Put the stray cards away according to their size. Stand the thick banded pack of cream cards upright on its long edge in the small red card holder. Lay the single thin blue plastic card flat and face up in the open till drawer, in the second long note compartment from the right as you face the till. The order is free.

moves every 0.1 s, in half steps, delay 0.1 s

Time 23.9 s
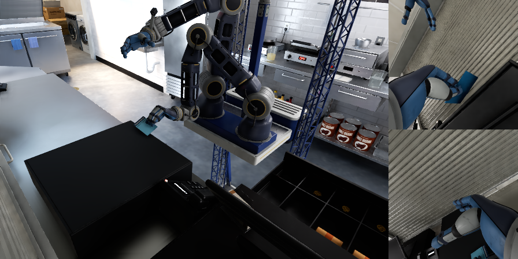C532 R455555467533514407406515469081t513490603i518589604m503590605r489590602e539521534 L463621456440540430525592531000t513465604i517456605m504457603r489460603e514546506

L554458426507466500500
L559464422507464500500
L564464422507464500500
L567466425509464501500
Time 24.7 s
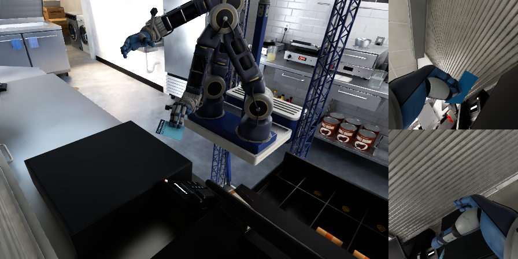C532 R455555467533514407406515469081t513490603i518589604m503590605r489590602e539521534 L491606422482550415502586551000t513465604i517456606m504457604r489460603e532530488

L579478435512466504500
L582482438512466504500
L585484437512466504500
L587490441512468504500
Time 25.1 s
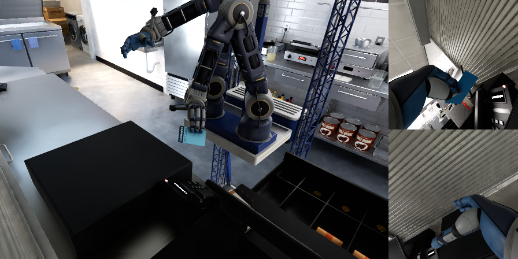C532 R455555467533514407406515469081t513490603i518589604m503590605r489590602e539521534 L509602408503558419486581557000t513465604i517456606m504457604r489460603e541526481

L589494445512468504500
L594500449512468504500
L595506451512470504500
L596512457515472503500t501485494r501504498
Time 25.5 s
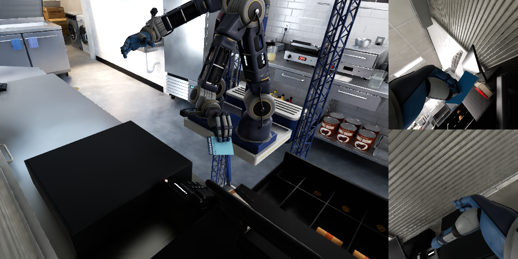C532 R455555467533514407406515469081t513490603i518589604m503590605r489590602e539521534 L526602397518565426472576559000t513465604i517456606m504457604r489460603e546524477

L598516461515474503500
L598520464512476504500
L598526468513476502500
L597532472513478502500
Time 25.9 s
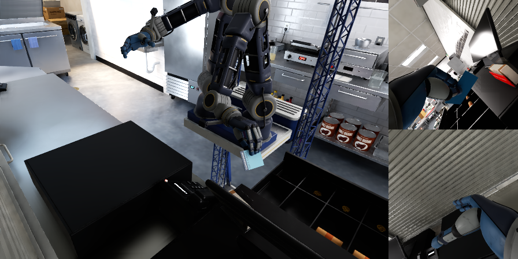C532 R455555467533514407406515469081t513490603i518589604m503590605r489590602e539521534 L550607387531573440457568559000t513465604i517456606m504457604r489461602e549524471

L598536475513478502500e478512472
L597540480513480502500
L590544482512484501500
L574554481509488501500
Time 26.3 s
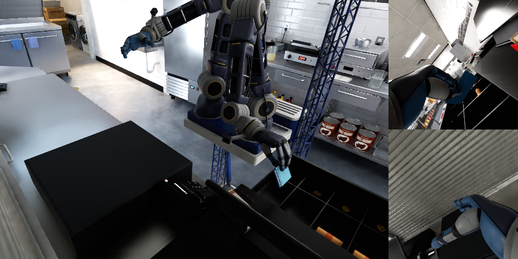C532 R455555467533514407406515469081t513490603i518589604m503590605r489590602e540521534 L569614382539579452448562559000t513465604i517456606m504457604r489461602e546526466

L556562478504492501500
L537554482502496501500
L521538488
L509518494
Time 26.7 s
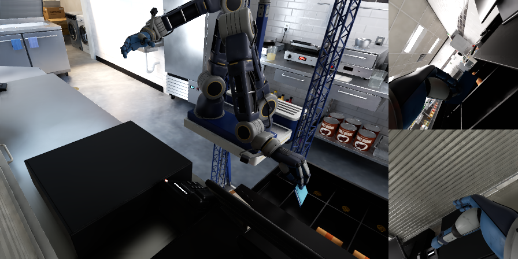C532 R455555467533515407406515469081t513490603i518589604m503590605r489590602e540521534 L582628377541581458443559558000t513465604i517456606m504457604r489461602e534536450

hold
hold
hold
hold
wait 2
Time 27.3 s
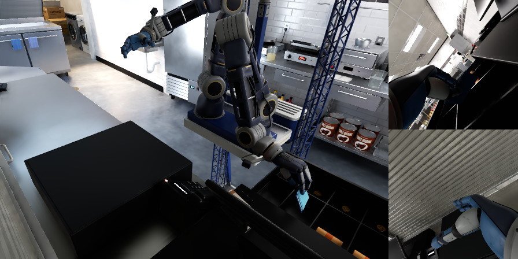C532 R455555467533514407406515469081t513490603i518589604m503590605r489590602e540521534 L582629376541581458443559558000t513465604i517456606m504457604r489461602e533537449

hold
L507518497505500503500t500488495i500509496
L511538491509500508500t500490496i500508497m499500500
L514548487510500510500t500492497i500507497
L514546490510500510500t499493498i499507498m499499501
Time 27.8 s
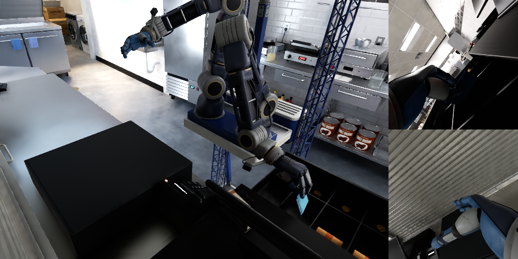C532 R455555467533515407406515469081t513490603i518589604m503590605r489590602e540521534 L583635375538584461441554560000t513466604i518456606m504457604r489461602e532540443

L511536495509500511500
L506522499509500511500t499493498r501502499
L502512501514500515500t499493498
L501508503521500519500t499494498
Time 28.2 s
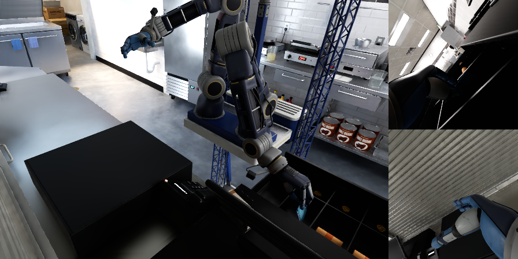C532 R455555467533514407406515469081t513490603i518589604m503590605r489590602e540521534 L585642374531590468437544564000t513467605i518456606m503456605r490461602e535541440

L499506504523500523500m501500500r500501499
L499506504523500523500
L499504504516500519500i499505498
L499504504511500512500
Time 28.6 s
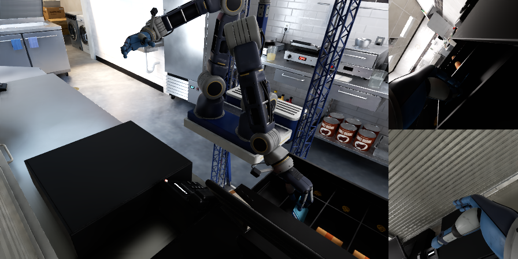C532 R455555467533514407406515469081t513490603i518589604m503590605r489590602e540521534 L584644374516597484432523569000t513469605i518456606m504456605r490461602e540537442

L501502503507500507500r500501500
hold
hold
L499506504503500502500t500493498i500505499r500501500
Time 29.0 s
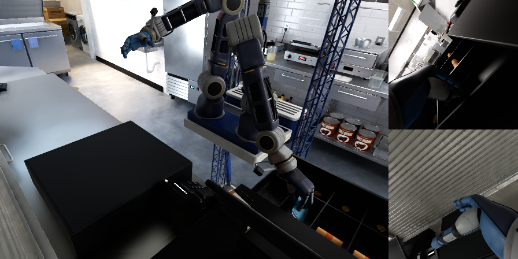C532 R455555467533514407406515469081t513490603i518589604m503590605r489590602e540521534 L584644375512598488431517570002t512470605i517456606m504455605r489460602e540537442

L499510504507500507500t500497500i500502500r500500499
L499512504510500510500t500501500i500499500m500499500r500499500
L499514504512500511500t500500499i500496500m500497500r500496500
L501512503510500510500t500500498i500494500m500494500r500494500
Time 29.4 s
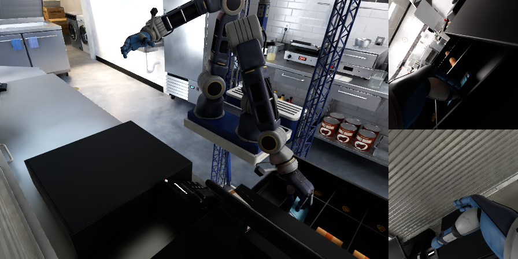C532 R455555467533514407406515469081t513490603i518589604m503590605r489590602e540521534 L583646375507600493430510571009t513477607i517457606m504455605r489460602e539538441

L502508501507500507500t500509497i500478499m500481500r499482500
Lt500521497i500468496m500479500r499473501
L501498506t500525497i500477497m500485500r500478500
L500482507t499527498i500490499m500491500
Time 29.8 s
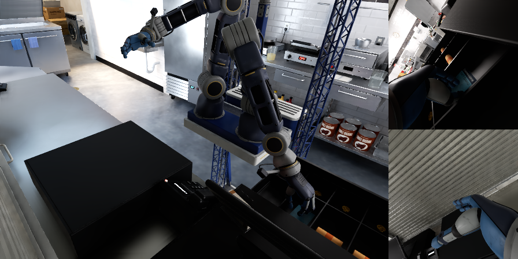C532 R455555467533515407406515469081t513490603i518589604m503590605r489590602e540521534 L583648375503600497430504571025t514476604i517439606m504439605r489443603e537539440

L496462509t497529498r501494499
L492440511498502499500t497529498
L494430513493502495500t498523497
L498426523488500489500t499509498
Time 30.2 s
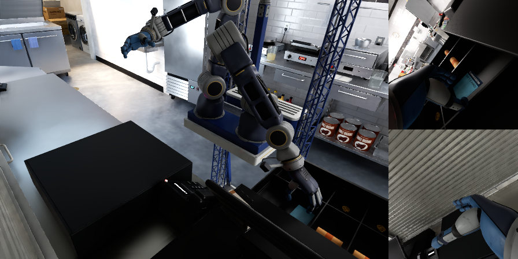C532 R455555467533514407406515469081t513490603i518589604m503590605r489590602e540521534 L583638376503600497430504572059t513501602i517429605m504430605r489429602e522544449

L500424534483500483500t500491502
L499426543479500478500t501486503
L501432547477500477500t501488502
L500438546479498478500t500494501
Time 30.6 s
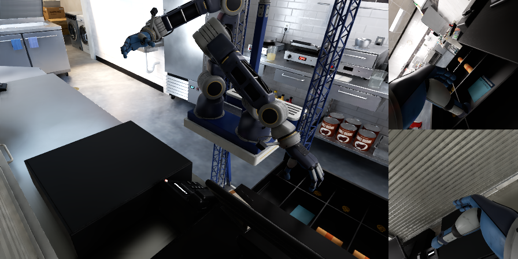C532 R455555467533514407406515469081t513490603i518589604m503590605r489590602e540521534 L583622383516597483432523570055t512496604i517429605m504430605r490429602e515543468

L500444542482498480500
L500458532484500484500
L502472521490500490500
L504486512496500495500
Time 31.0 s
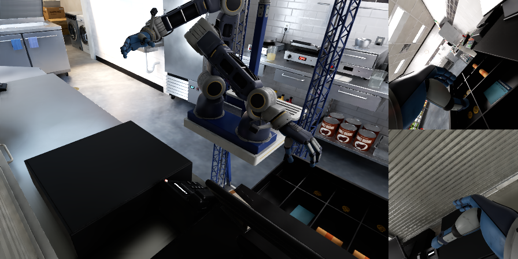C532 R455555467533514407406515469081t513490603i518589604m503590605r489590602e540521534 L583612390527592471436540566051t512493604i517429605m504430605r490429602e510546480

L502494504
hold
hold
hold
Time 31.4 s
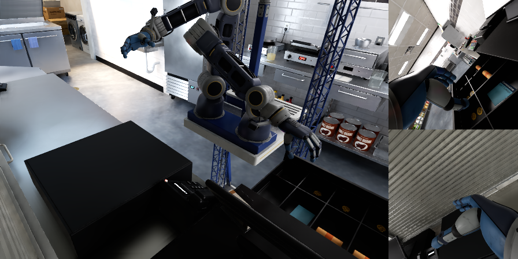C532 R455555467533514407406515469081t513490603i518589604m503590605r489590602e540521534 L584610391530591470437542565051t512493604i517429605m504430605r490429602e509547482

hold
L503500502
hold
L503500502
hold
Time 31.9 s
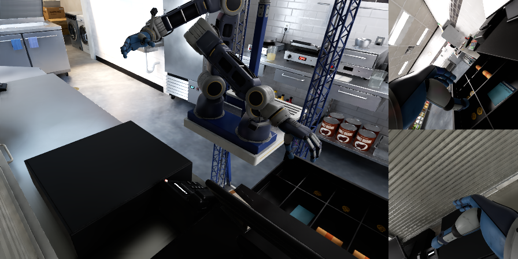C532 R455555467533514407406515469081t513490603i518589604m503590605r489590602e540521534 L584610391530591470437542565051t512493604i517429605m504430605r490429602e510547482

hold
hold
hold
hold
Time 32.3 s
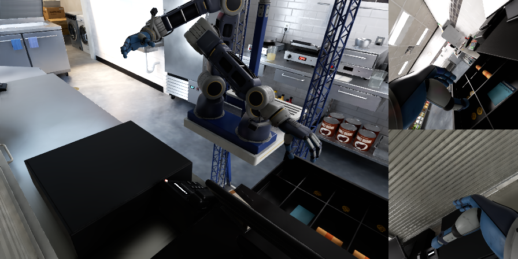C532 R455555467533514407406515469081t513490603i518589604m503590605r489590602e540521534 L584611391530591470437542565051t512493604i517429605m504430605r490429602e510546482

hold
hold
hold
hold
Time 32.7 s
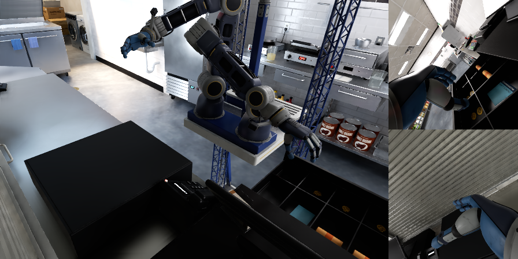C532 R455555467533514407406515469081t513490603i518589604m503590605r489590602e540521534 L584611391530591470437542565051t512493604i517429605m504430605r490429602e510546482

done
